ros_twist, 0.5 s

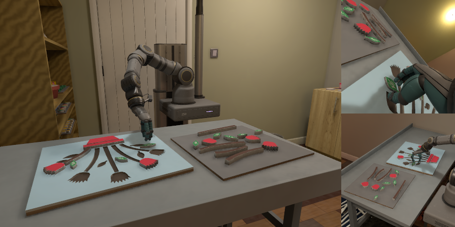R 460 -316 52, 0 0 -100, 99 17 0, 27, tips 13 20 105, 18 59 106, 4 60 106. Base. Camera 1215 -472 329, -92 31 -24, 33 95 -2

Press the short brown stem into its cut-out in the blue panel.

twist: {linear: {x: 0.001, y: -0.001, z: 0.003}, angular: {x: 0.00, y: 0.00, z: 0.00}}
gripper: {position: 0.027}
thumb: {thumb_x: 0.000, thumb_y: 0.000, thumb_z: 0.000}
index: {index_x: 0.000, index_y: 0.000, index_z: 0.000}
middle: {middle_x: 0.000, middle_y: 0.000, middle_z: 0.000}
cmd_vel: {linear: {x: 0.000, y: 0.000}, angular: {z: 0.000}}
